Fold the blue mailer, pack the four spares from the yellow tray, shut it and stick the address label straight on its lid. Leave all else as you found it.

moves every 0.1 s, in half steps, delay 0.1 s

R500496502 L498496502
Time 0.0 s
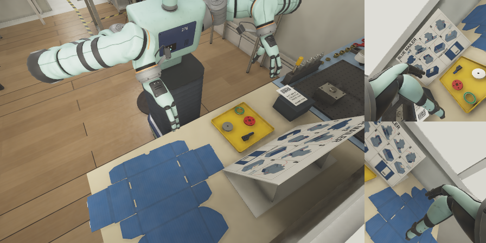C554 R486600331500600500551500414080t513490603i518589604m503590605e401574358 L572608390500600500449500586081t513510603i518411604m503410605e610580465

R498488504 L498488504e498482506
R496472506498500500500e499472508 L498472504e491448517
R496456506e499452512 L498456506498500498500e485426521
R496452506e501448512 L496452506e487428517
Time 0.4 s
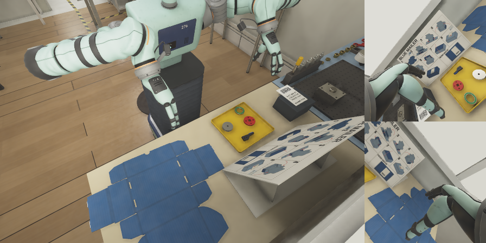C554 R485596331500600499551500414080t513490603i518589604m503590605e401572358 L572604390500600500449500586081t513510603i518411604m503410605e609575466

R500464502e504460506 L498464502e489448511
R504482496e504472504 L502480498500500502500e492464504
R504500496502500500500 L504498496e496486500
Le500502498
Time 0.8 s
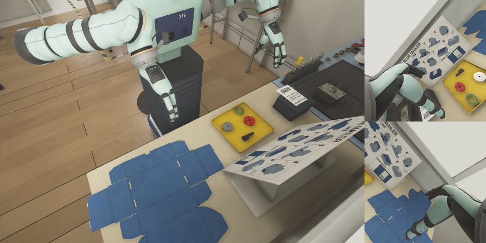C554 R485590331500600500551500414080t513490603i518589604m503590605e401561361 L572598391500600500449500586081t513510603i518411604m503410605e607561470

L500498502500500500500
hold
hold
hold
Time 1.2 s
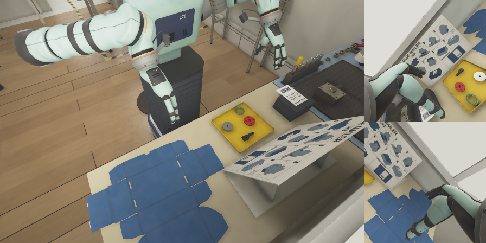C554 R486591331500600500551500414080t513490603i518589604m503590605e401562361 L572599390500600500449500586081t513510603i518411604m503410605e607561470

R504498506504500498500
R513504511509502491500
R521508521517506485500
R530510530527508478500e508510494
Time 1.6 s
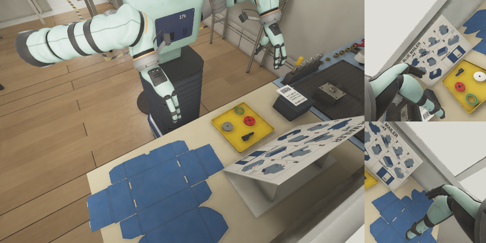C554 R488592333504600505549503413080t513490603i518589604m503590605e401563360 L572599390500600500449500586081t513510603i518411604m503410605e607561470

R539512540538512474500e509514491
R547510549548516469500e511520489
R554508555558520464500e515528487
R558500559570526462500e515532487
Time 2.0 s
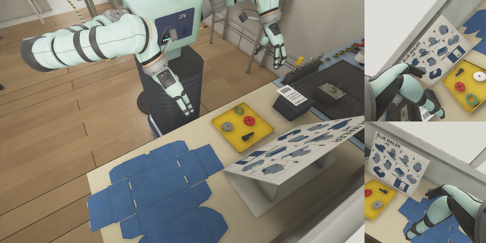C554 R498595343527590534542521412080t513490603i518589604m503590605e403566359 L572599390500600500449500586081t513510603i518411604m503410605e607561470

R560488562582532461500e511532489
R560476562594536462500e511538489
R558462557608540463500e511546489
R553450541622544468500e513556489
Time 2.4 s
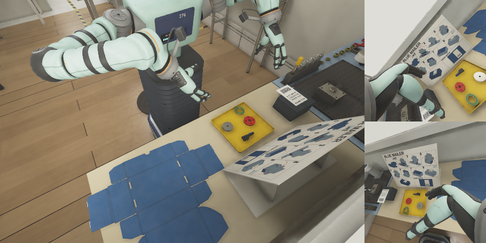C554 R513590357561542567533564430080t513490603i518589604m503590605e406572356 L572599390500600500449500586081t513510603i518411604m503410605e606561470

R547440519639546473500e513560491 L500496500
R538436496651546479500e510562495
R528440470661542486500e508566500
R519446451668538488500e506568504
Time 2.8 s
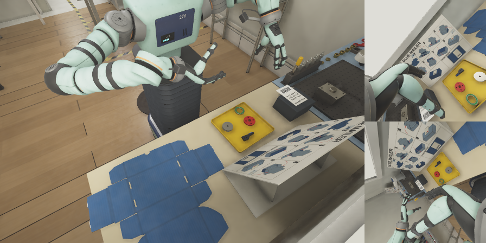C554 R523575358583463541536593511080t513490603i518589604m503590605e408584355 L572599390500600500449500586081t513510603i518411604m503410605e607561470

R512448439659536482500e504560506
R506454434641536475500e506552506
R498470430627538474500
R487496425623538476500
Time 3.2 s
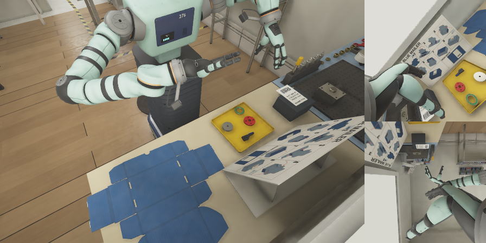C554 R526565341576449460559528576080t513490603i518589604m503590605e409595355 L572599390500600500449500586081t513510603i518411604m503410605e607561470

R479524427625536478500
R474552437623534482500
R469576452620534489500
R466594470616534493500
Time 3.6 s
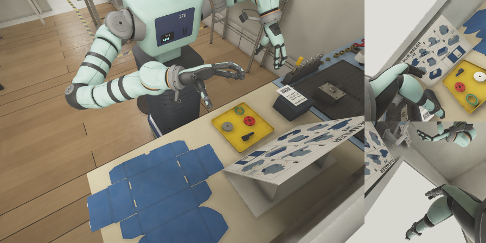C554 R521575324555503416576455548080t513490603i518589604m503590605e410605357 L572599390500600500449500586081t513510603i518411604m503410605e607561470

R463604492610534497500
R461606510600532502500e507542514
R457602525591530506500e507540514
R454594537581530509500e507534514
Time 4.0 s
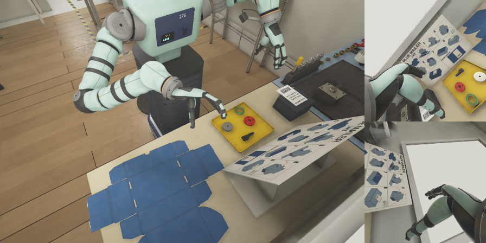C554 R512600323536566434578440483080t513490603i518589604m503590605e410614360 L572599390500600500449500586081t513510603i518411604m503410605e607561470

R453582547571528514500e505530514
R453570549561524516500e507526512
R455560549551522517500e507524512
R457548545543520519500e505520510
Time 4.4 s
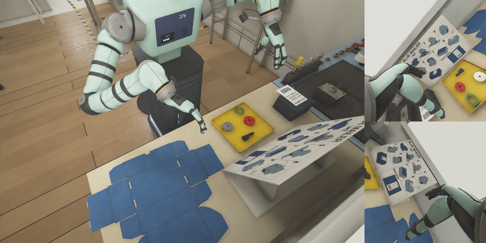C554 R501619334519594470575467443080t513490603i518589604m503590605e411621364 L572599390500600500449500586081t513510603i518411604m503410605e607561470

R460536541535516518500e505516510
R464530536527512516500e503516510
R468522528521510515500e504514506
R475514522515508511500e504510504
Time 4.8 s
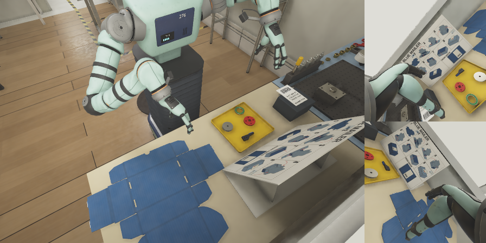C554 R492628343506600493570491429080t513490603i518589604m503590605e411625367 L572599390500600500449500586081t513510603i518411604m503410605e607561470

R481508517511504509500e502506504
R487504513506502506500e502504502
Re502502500
hold
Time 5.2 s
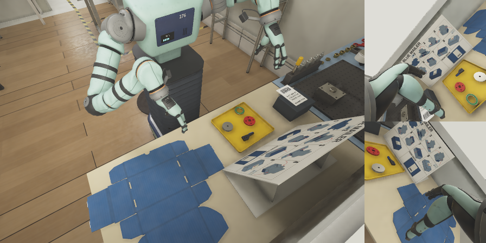C554 R489630347501600500568499427080t513490603i518589604m503590605e411627368 L572599390500600500449500586081t513510603i518411604m503410605e607561470

hold
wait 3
R498494504
hold
R498496502
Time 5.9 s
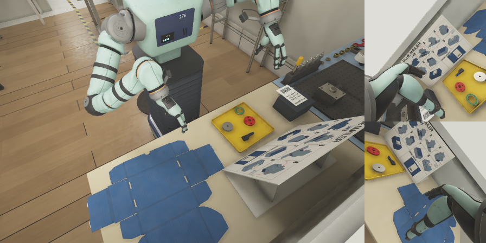C554 R489630347500600500568500427080t513490603i518589604m503590605e411627367 L572599390500600500449500586081t513510603i518411604m503410605e607561470

hold
hold
R520516467502500504500
R542534433506500506500e558518496
R549542421506502506500e568518498
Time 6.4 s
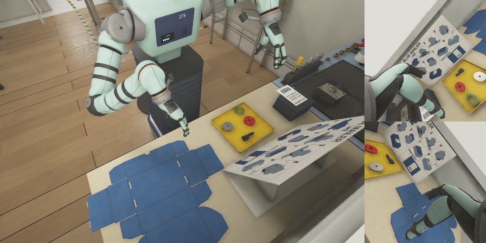C554 R492633341499600502568502427080t513490603i518589604m503590605e413627367 L572598390500600500449500586081t513510603i518411604m503410605e607561470

R549544421504502506500e566508494
R549542423504500506500e565498490
R549540423504500506500e569490488
R549540423504500506500
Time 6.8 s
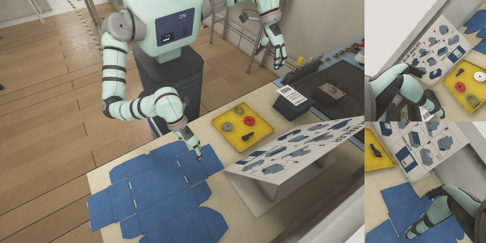C554 R503643324493599508567510427080t513490603i518589604m503590605e427629365 L572599390500600500449500586081t513510603i518411604m503410605e607561470

R546538427504500504500
R527524456500500502500
R507506488
hold
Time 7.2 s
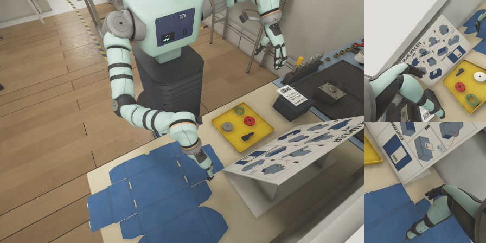C554 R510650311489599511567515427080t513490603i518589604m503590605e440624362 L573599390500600500449500586081t513510603i518411604m503410605e606561470

hold
hold
B499495500
B498485499
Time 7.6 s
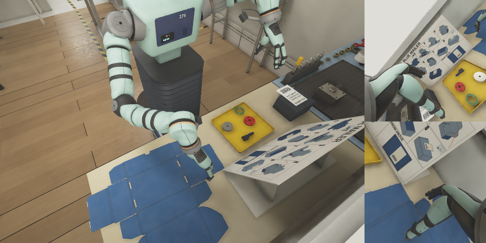C554 R510650311490599510567514427080t513490603i518589604m503590605e440625363 L572599390500600500449500586081t513510603i518411604m503410605e607561470

B497474499
B496465499
B495456498
B494448498
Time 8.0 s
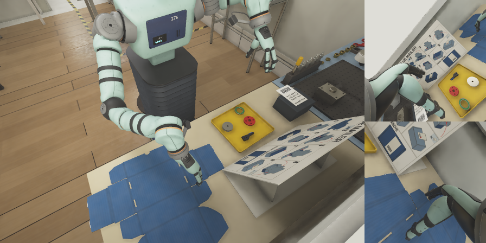C554 R498650306490599510567514427080t513490603i518589604m503590605e430625359 L561599385499600500449500586081t513510603i518411604m503410605e597561465

B493442498
B492438498
B492436498
B492435498
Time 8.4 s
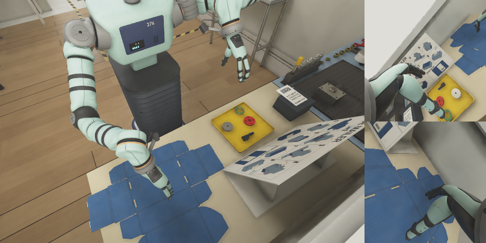C554 R473650295490599510566514426080t513490603i518589604m503590605e406625349 L536599374500600500450500587081t513510603i518411604m503410605e574561454

B492435497
B493438497
B494443498
B494449499
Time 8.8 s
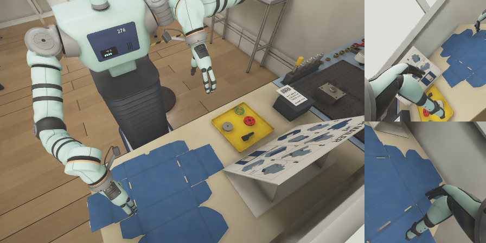C554 R445650284490599510566514426080t513490603i518589604m503590605e379625338 L508598362500600500451500587081t513510603i518411604m503410605e547561442

B495456498
B496464498
B497475499
B498485500
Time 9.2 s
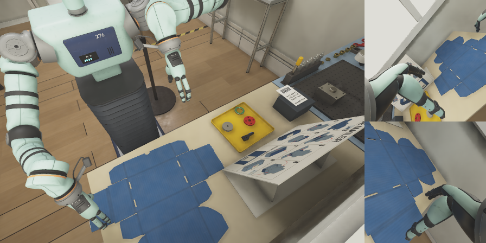C554 R427650276491599511565514426080t513490603i518589604m503590605e360625330 L491598354500600500451500587081t513510603i518411604m503410605e529561434

hold
hold
hold
hold
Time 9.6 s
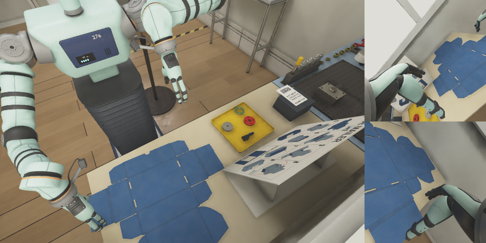C554 R426650276490599510565514426080t513490603i518589604m503590605e356625329 L490599354499600500451500587081t513510603i518411604m503410605e525561433

hold
hold
hold
hold
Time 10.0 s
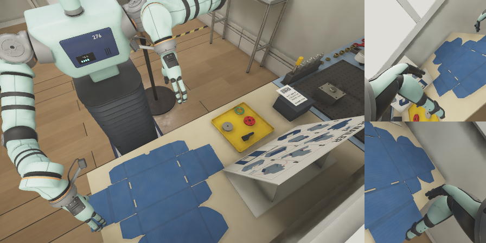C554 R425650276490599510565514426080t513490603i518589604m503590605e356625329 L489598353500600500451500587081t513510603i518411604m503410605e525561432

L519530479502504502500
L535564456504508502500
L543578447506510502500
L543578447504510502500
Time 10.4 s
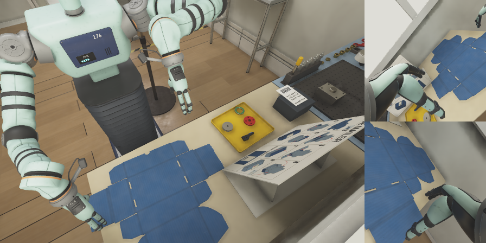C554 R425650276490599510565514426080t513490603i518589604m503590605e356625329 L495608347498600503455497589081t513510603i518411604m503410605e526566430

L541576447504510502500
L541574449504510500500
L541574449502510502500
L543576447502510502500
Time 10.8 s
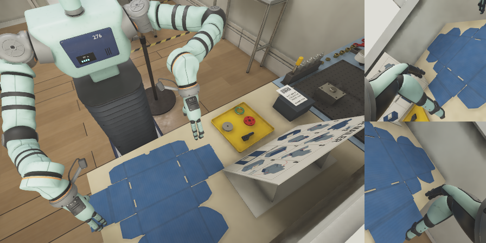C554 R425650276490599510565514426080t513490603i518589604m503590605e356625329 L504625335497600508462492592081t513510603i518411604m503410605e526578424

L543578447504510500500
L543578447504510500500
L543576447502510502500
L539570451502508502500
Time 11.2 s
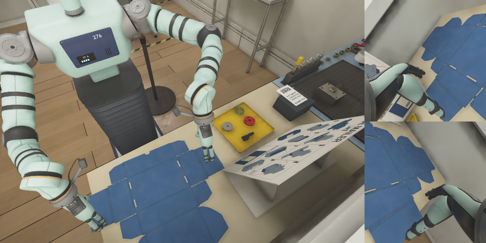C554 R426650276490599510565514426080t513490603i518589604m503590605e356625329 L514643323496599513469487594081t513510603i518411604m503410605e521590415

L522542473
hold
hold
hold
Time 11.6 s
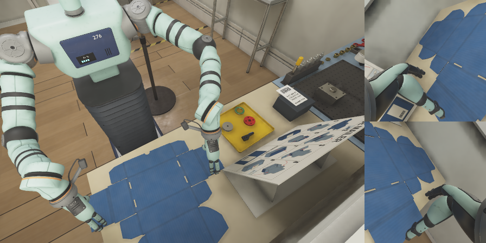C554 R426650276490599510565514426080t513490603i518589604m503590605e356625329 L518651318495599514472486595081t513510603i518411604m503410605e517596409

hold
hold
L498496500
L498494500500502500500
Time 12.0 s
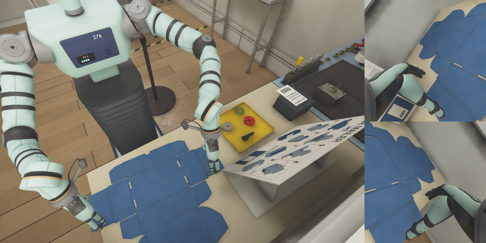C554 R425650276490599510565514426080t513490603i518589604m503590605e356625329 L518651318496599513472486595081t513510603i518411604m503410605e517596409

hold
hold
hold
L498496502e494512496
Le490534497
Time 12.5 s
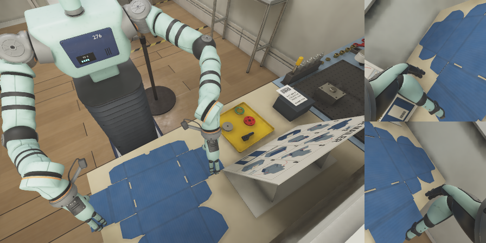C554 R425650276490599510565514426080t513490603i518589604m503590605e356625329 L518651318496599513472486595081t513510603i518411604m503410605e517596408

Le484552497
Le478556495
L498496502e473554492
Le469554490
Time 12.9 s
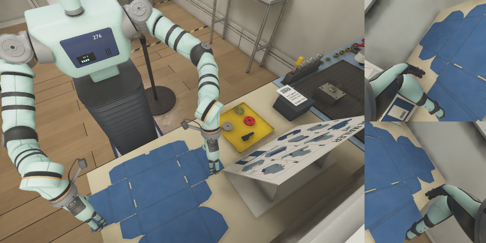C554 R425650276490599510565514426080t513490603i518589604m503590605e356625329 L518650318495599513473486595081t513510603i518411604m503410605e514605409

Le465552486
Le461546484
L498498502
Le488510493
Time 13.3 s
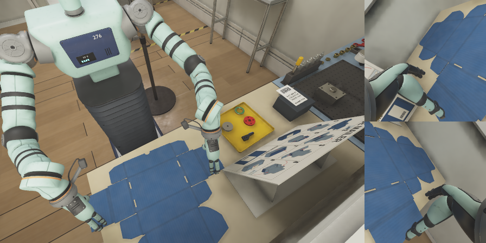C554 R425650276490599510565514426080t513490603i518589604m503590605e356625329 L518650318495599513473486595081t513510603i518411604m503410605e507616407

hold
hold
R500500502 L500504502
R502520500 L500542496500500498500
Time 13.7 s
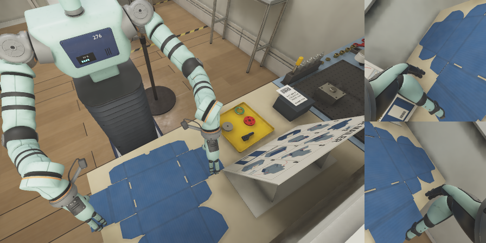C554 R425650276490599510565514426080t513490603i518589604m503590605e356625329 L518650318496599513472486595081t513510603i518411604m503410605e506618406

R506542498 L501576492
R510552497 L500566494
R510550499 L498536498
R504538502 L496522502
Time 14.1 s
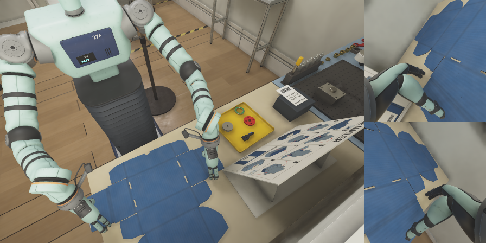C554 R427658275490599511565515426080t513490603i518589604m503590605e358627330 L518663316496599514472486595081t513510603i518411604m503410605e503621406

R500524504 L496518504
R500520504 L498510504
R500518502 L498506504
R500512500
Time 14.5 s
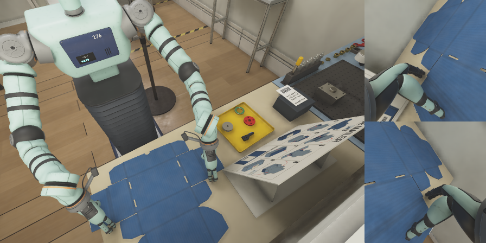C554 R428666275490599511565514426080t513490603i518589604m503590605e358629332 L518666316497599512472487595081t513510603i518411604m503410605e502623406

hold
R498506502502500500500
hold
Lm501502501
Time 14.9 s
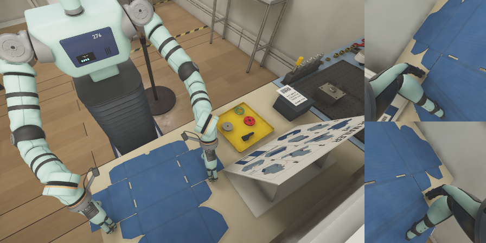C554 R428666275492599509565512425080t513490603i518589604m503589605e358629332 L518666316497599512472488595081t513510603i518411604m503409604e502623406

R500504502m501501501 L498504502
R503502510 L490500507m501502502
R505498518m501502501 L483496511
R499498522502498502500 L481496517504498500500
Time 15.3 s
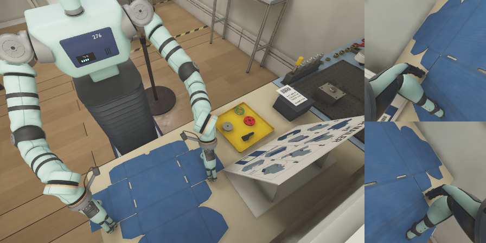C554 R428666276492599509565512425080t513490603i518589604m503590605e358630333 L516666317497599512472488595081t513510603i518411604m503409605e502623407

R494498524 L483498523
R486498533m501498501 L478498535502498502500m501503501
R479498541m501497501 L471498550
R475498548m501496501 L470498560502498502500
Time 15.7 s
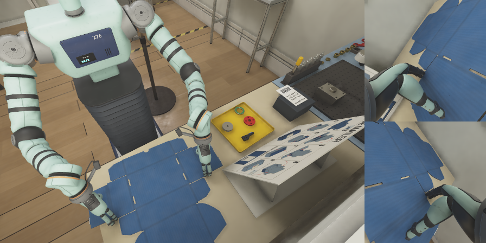C554 R427666282491599509566512426080t513490603i518590604m504592605e355633334 L512666323497599513470487595081t513510603i518410604m504410606e504627412

R473498552 L468500564m500503500
R473498552m500496500 L468500564
R473500552 L466500562m500502499
R473500552 L466500562m499501499
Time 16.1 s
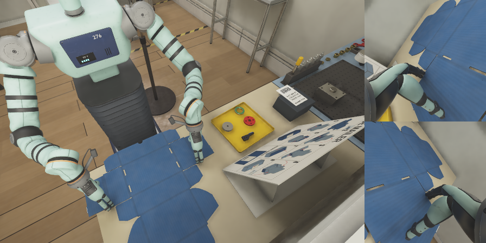C554 R421666293491599509566513426080t513490603i518589604m504589606e347637339 L505666336497599512470487594081t513510603i518411604m504411606e506633424

R473498550 L468498562
R475498548 L470498560
R477498544 L471498554
R484498531m499499500 L479500541m500500501
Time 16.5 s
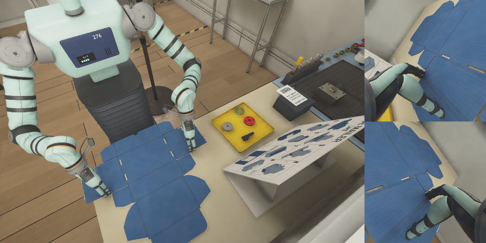C554 R416666303491599509566513426080t513490603i518589604m504589605e340641343 L499666349497599512470487594081t513510603i518411604m503411605e507637435

R491500519 L488500525
R495500508 L495500512
hold
Rm500499500
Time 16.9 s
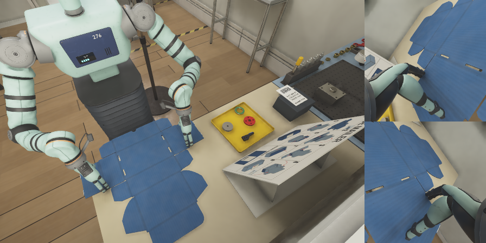C554 R414666307491599510566513426080t513489603i518590604m503589605e337642345 L497666354497599513470487594081t513510603i518411604m503409605e507638440

Rm501500500 Lm501503501
R500492500 L498496502m501504501
R507460490500504500500 L494468500500500500500
R519432477500510500500 L484440499498500500500
R541444457498520500500m499501500 L458450501494500498500m500499500
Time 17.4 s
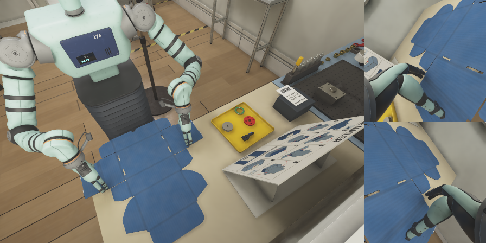C554 R415661305491599510564513424080t513489603i518589604m504589605e338641344 L496661353497599512470487594081t513510603i518411604m504412606e508637439

R562472440496530498500 L432476500492500497500
R572488433494534496500 L418492501490500497500
R574494433494534496500 L414498501490500497500
R572494433494536496500 L414500503490500497500
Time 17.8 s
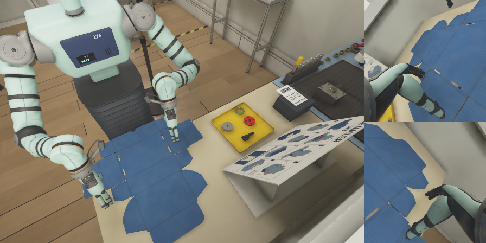C554 R429655291494599510546511412080t513489603i518589604m503590605e354635336 L481657353499600506469494595081t513510603i518411604m504411606e505639436

R572494433492536497500 L414502503490500497500
R572500433492532499500 L416502503488500497500
R568506434492530499500 L420504503488502499500
R554522441494520496500 L438518502490502499500
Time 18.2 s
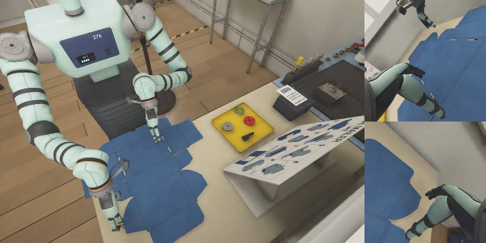C554 R445656276497600508522508403080t513489603i518589604m503590605e375624333 L462658353502600497469504595081t513510603i518411604m504411606e496645432

R539536447496508496500 L456532503490500497500
R524534460496504498500 L470532504492500497500
R509514481 L486516503
R500500496
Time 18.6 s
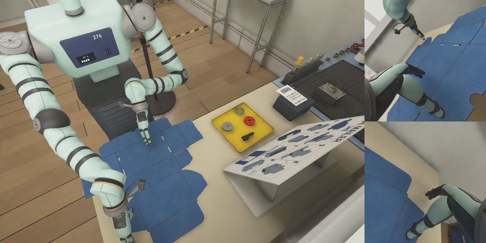C554 R453663265498600507514507401080t513489603i518589604m503590605e392609334 L454664353504599491470510595081t513510603i518411604m504411606e490649433

hold
hold
hold
hold
R496498504
